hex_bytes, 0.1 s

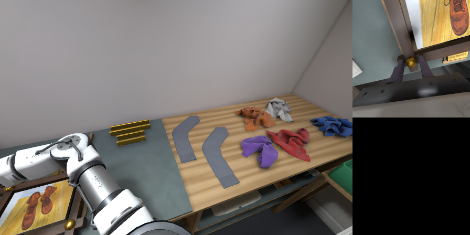R -589 528 30, 0 100 0, 97 -1 25, 38. Base. Camera 1430, 0 64 77, 100 0 0

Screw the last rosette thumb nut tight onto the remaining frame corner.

800800800800800800A74800800800
